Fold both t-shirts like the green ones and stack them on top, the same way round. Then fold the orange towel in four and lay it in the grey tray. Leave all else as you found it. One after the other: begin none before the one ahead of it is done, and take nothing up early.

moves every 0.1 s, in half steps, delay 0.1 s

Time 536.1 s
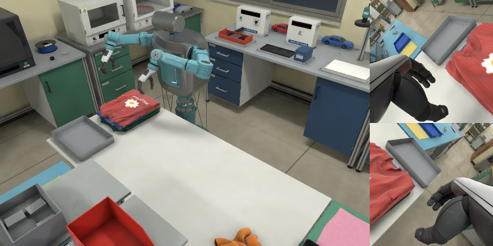C537 R365735722504600506441507420050t515514624i521579625m504579625e355713803 L435735654505600504579493562051t515486624i521421625m504421625e521700645

L500500500
hold
hold
R502500500 L500500502
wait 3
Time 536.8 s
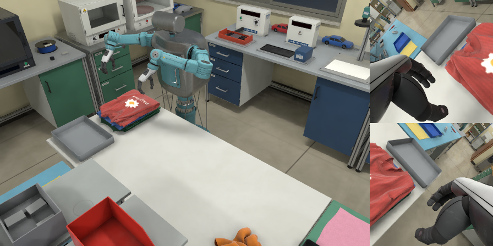C537 R366734722504600506441507420050t515514624i521579625m504579625e355713803 L435735654505600504579493562051t515486624i521421625m504421625e521700645

R495506481t500506500i500495500m500495500 L483504495t500494500i500505500m500505500
R490514460498500500500t500511500i500489500m500489500 L465510488500500502500t500488500i500511500m500511500
R486520447498500502500t500512500i500488500m500488500 L452518484497500504500t500488500i500512500m500512500
R487522443495500503500t500511500i500489500m500488500 L446522483t500489500i500512500m500512500
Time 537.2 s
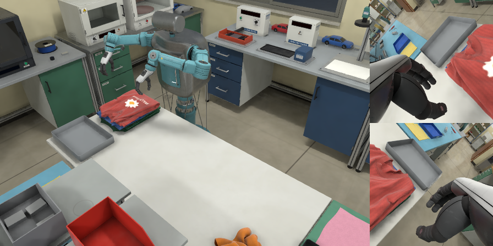C537 R364736717504600505441507420036t515521624i521572625m504573625e356714799 L430736653505600504579494562037t515479624i521427625m504428625e518700645

R487526439t500504500i500495500m500495500 L442526485497500504500t500493500i500505500m500505500
R486532437495500503500t500502500i500496500m500496500e507510459 L438530484497500506500t500498500i500504500m500504500
R486538433495500503500t500503500e509512459 L434536483495500505500t500498500
R486540433493500503500t501506499i500495499m500497499 L433538485495500505500t500495499i500505499m500503500
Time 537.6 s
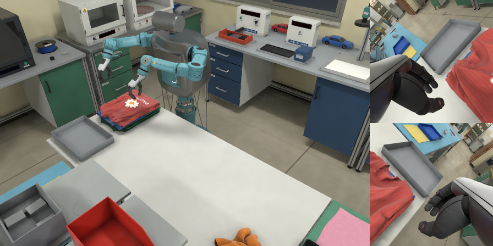C537 R361742703502600503441503419021t515528624i521564625m504564625e357716790 L417742649502600502579497562021t515471624i521436625m504436625e508703645

R488542433493500503500t500501500i500499500m500499500 L435542488495502505500t500499500i501501500m500501500
R490546436493500505500t500504499i500497499m500498499 L435546490497502506500t500495499i500504499m500502499
R494548438t500499501i500502501m500501501 L436548492497500506500t500501500i500498500m500499500
R495550442495498503500 L438550494495500505500
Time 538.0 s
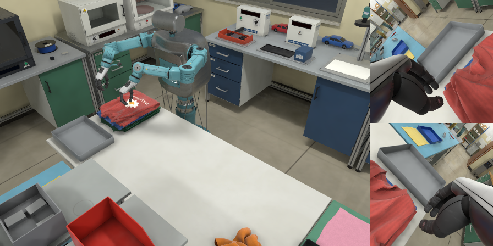C537 R359752689500600499441499419015t515532624i521561625m504562625e359721781 L403751646499600500579501561014t515468624i521439625m504438625e497708647

R497552443493498505500 L438554498495500505500t500502501e448524518
R499554445 L437556502497500506500i500499501e446524522
R499556453495502503500 L445558503497500506500
R500554464495502503500 L457560503
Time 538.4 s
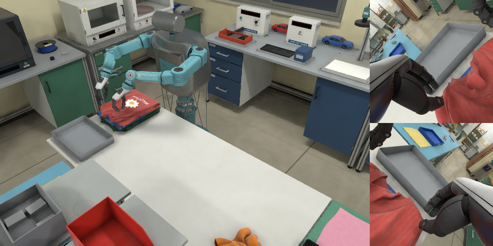C537 R358763677498600497441496419018t515530625i521563626m504563626e363726772 L390763646496600497579504561018t515470624i521436625m504437625e485713651

R500554478 L473558502497500504500
R500552490e507520497 L488554500
R499550496 L496552499
R498542498 L498544498
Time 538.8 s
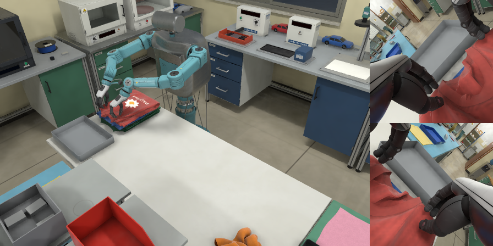C537 R358774673497600495441494419018t515530625i521563626m504563626e366731768 L385775646495600496579507561018t515470625i521437626m504437625e480720654

R500526500 L500526498
hold
L500502500
hold
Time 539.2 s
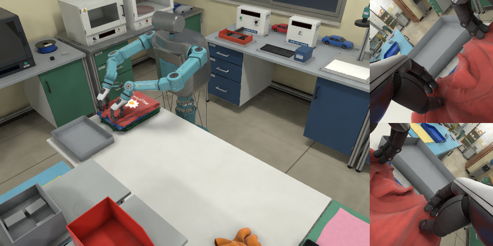C537 R358779673496600495441494420018t515530625i521563626m504563626e367734768 L385780646495600496579507561018t515470625i521437626m504437625e479723655

hold
R496502501498498502500 L503502494t499500500
L506504489500498500500
R494502501 L509504483
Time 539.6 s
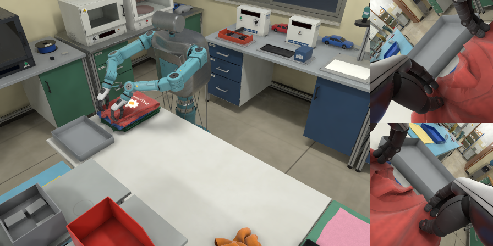C537 R358779673496600494442493419018t515530625i521563626m504563626e367734769 L385780645495600496579507561018t515470625i521437626m504437625e479724655

R494502501 L513504480
R495502503 L516504478e516494490
R495500503 L515502480
L513500480
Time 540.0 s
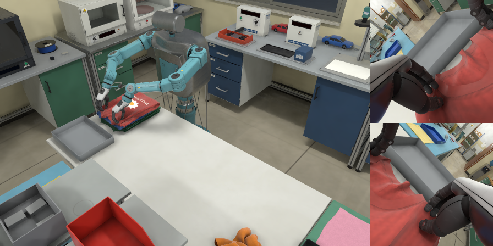C537 R357780673496600494442493419018t515530625i521563626m504563626e367734769 L388781641495600496579507561018t515470625i521437626m504437625e482724653

R496498501 L513500484
R496492501 L510494487
R498482502 L509482491
R499466506 L509462495
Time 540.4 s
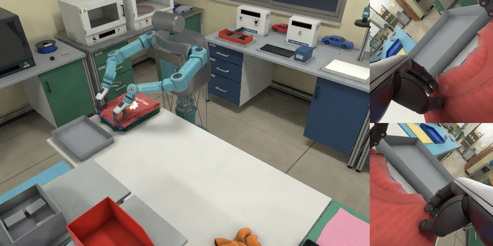C537 R356778674496600494442493419018t515530625i521563626m504563626e366734770 L390780638495600496579507562018t515470625i521437626m504437625e485723652

R498454510 L510452500t500500499
R499466508 L508464501
Lt501500500
R500500500
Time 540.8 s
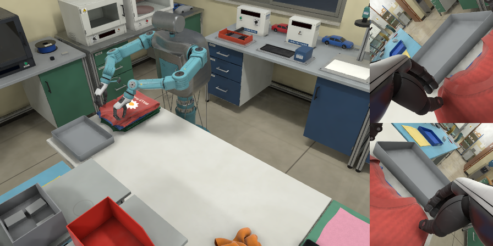C537 R356771675496600494442492419018t515530625i521563626m504563626e365731771 L392772638494600496579507561018t515469624i521437626m504437625e487719650

Lt500500501
hold
hold
hold
R500474514502502498500t500496500i500504500m500504500 L514472502t500505500i500495500m500495500
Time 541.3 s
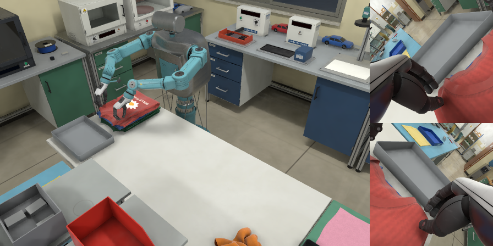C537 R356771675496600494442493419018t515530625i521563626m504563626e365731771 L392772638495600496579507561018t515470625i521437626m504437625e487719650

R499446530t500490500i500510500m500510500e485468520 L527442506500500498500t500511500i500490500m500489500
R501426545505500497500t500485500i500515500m500515500 L541422511503500496500t500516500i500485500m500485500
R505424556507500497500t500487500 L550420516505500495500e541450486
R510426564507500495500 L560422520505500493500
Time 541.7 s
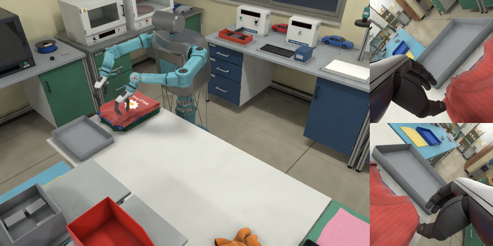C537 R356759682497600496441495419040t515520625i521575626m504575626e362725775 L399760640496600497579505562041t515481625i521425626m504425625e492714648

R515428573507500495500 L569426525505502493500
R522434580507500495500 L576432532505502493500
R529444584507500495500 L581442535505500493500
R535454585507500495500 L585456538505500493500
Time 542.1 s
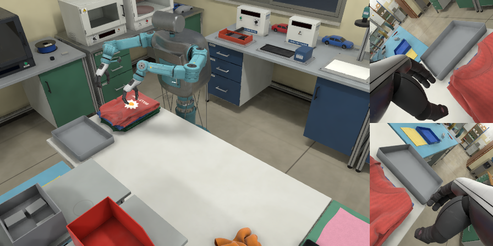C537 R360745698500600500441500419049t515514625i521579626m504579626e358719785 L414745646500600500579500561050t515486625i521421626m504421625e503705646

R539464583507500493500e492476551 L582466542505500493500e559476497
R539474575507500495500 L577474539505500493500
R535482562507500497500 L564482532
R521492536 L538492518503500496500
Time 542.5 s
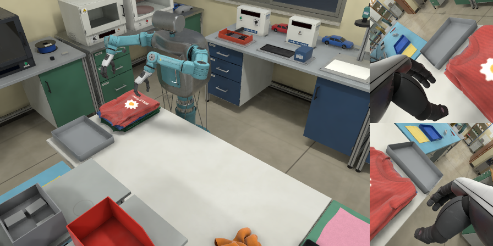C537 R368738715503600504441505419050t515514625i521579626m504579626e356715796 L431738654504600503579495561050t515486625i521421626m504421625e516701645

R508498513 L513498506
hold
L498502500500500498500
B499500500
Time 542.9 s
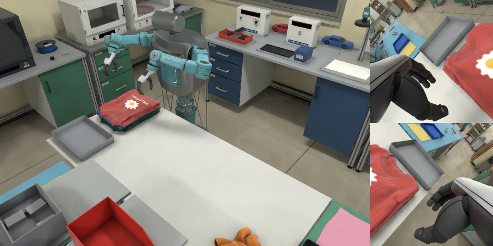C537 R369737718503600505441506420050t515514625i521579626m504579626e356714799 L434737656505600504579494561050t515486625i521421626m504421625e519700645

B491502500
B477505499
R504496503500500500500 B463508499
L507496505 B452509499
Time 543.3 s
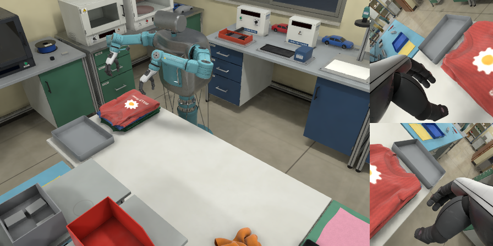C537 R374738722504600506441507420050t515514625i521579626m504579626e359714801 L438738659506600504579493561050t515486625i521421626m504421625e523700647

B448510499
B451510499
B459509499
B472506499
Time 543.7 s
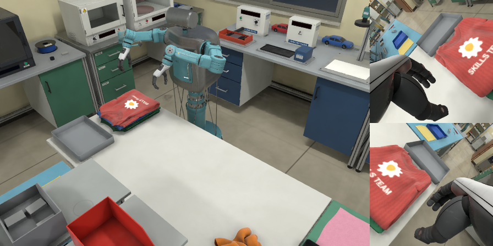C537 R393737735504600505441507420050t515514625i521579626m504579626e378714814 L457737673505600504579494561050t515486625i521421626m504421625e540700660

B488502499
hold
hold
hold
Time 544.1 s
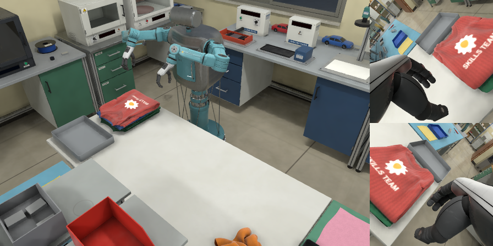C537 R397737738504600506440507420050t515514625i521579626m504579626e384714819 L461738675505600504579494561050t515486625i521421626m504421625e547700664

R504498501
hold
hold
hold
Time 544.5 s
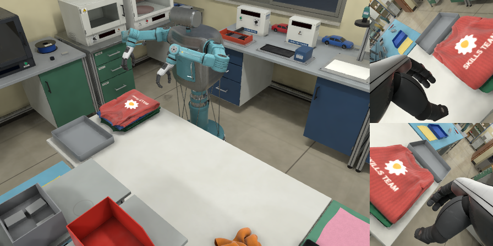C537 R397737738504600506440507420050t515514625i521579626m504579626e384714819 L461737675505600504579494561050t515486625i521421626m504421625e546700664

hold
B500502500
B501507500
B502515500
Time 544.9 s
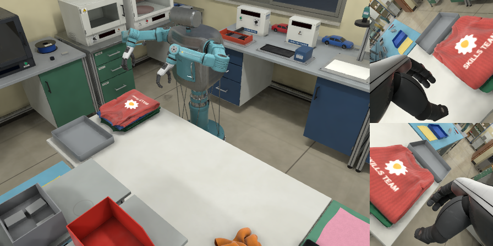C537 R397737738504600505440507420050t515514625i521579626m504579626e384714818 L461737675505600504579494561050t515486625i521421626m504421625e546700664

B502523500
B502531501
B503539501
B504546501
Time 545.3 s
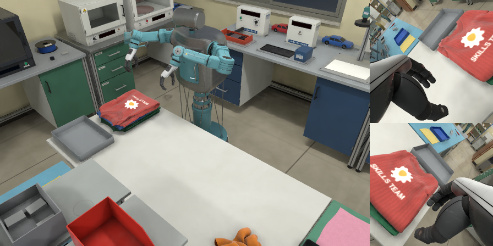C537 R405737729504600505441507420050t515514625i521579626m504579626e390714811 L469737666506600504579493561050t515486625i521421626m504421625e553700657

B505552501
B505557501
B505561501
B505564501
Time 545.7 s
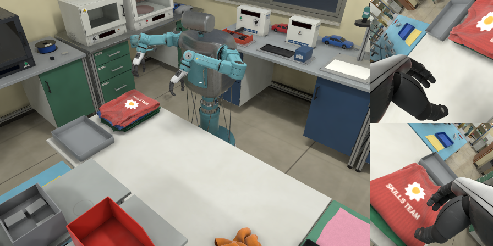C537 R420737711504600506441507420050t515514625i521579626m504579626e405714794 L484737648505600504579493561050t515486625i521421626m504421625e568700640

B506567501
B506569501
B506569501
B506569501
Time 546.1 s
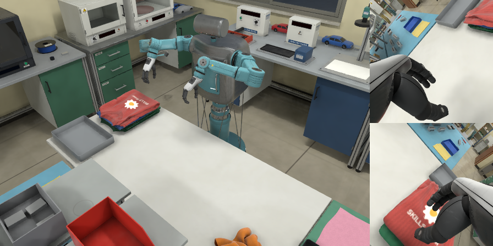C537 R440737688504600506441507419050t515514625i521579626m504579626e424714771 L505738625505600504579493561050t515486625i521421626m504421625e587700617

B506567501
B505565501
B505561501
B505557501
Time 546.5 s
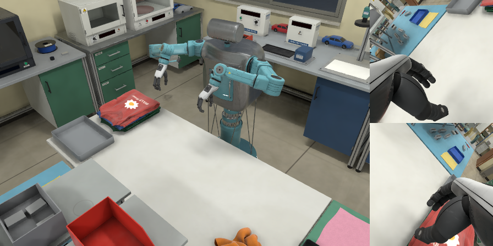C537 R460737665504600506441507419050t515514625i521579626m504579626e444714748 L524738603505600504579493561050t515486625i521421626m504421625e608700595

B504551500
B504545500
B503539501
B503532501
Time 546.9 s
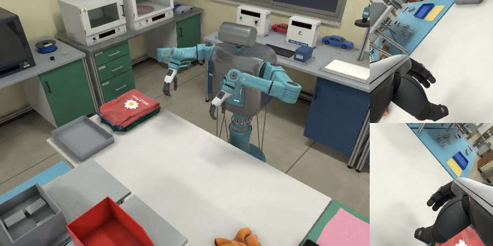C537 R475737648504600506441507419050t515514625i521579626m504579626e459714730 L539737586505600504579494562050t515486625i521421626m504421625e623700578

B502524500
B501516500
B501507500
B501504500
